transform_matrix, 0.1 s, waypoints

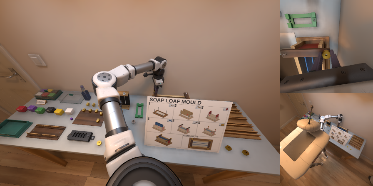R 822 -57 991, 0 1 -100, 98 21 0, 24. Base. Camera 253 8 1487, 73 7 -68, 10 -100 0
matrix: -0.207 0.978 0.002 0.822 0.978 0.207 0.007 -0.057 0.006 0.004 -1.000 0.991; gripper: 0.024
base: 0.000 0.000 0.000

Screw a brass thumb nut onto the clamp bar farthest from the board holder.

matrix: -0.172 0.985 0.003 0.822 0.985 0.172 0.007 -0.057 0.006 0.004 -1.000 0.991; gripper: 0.000
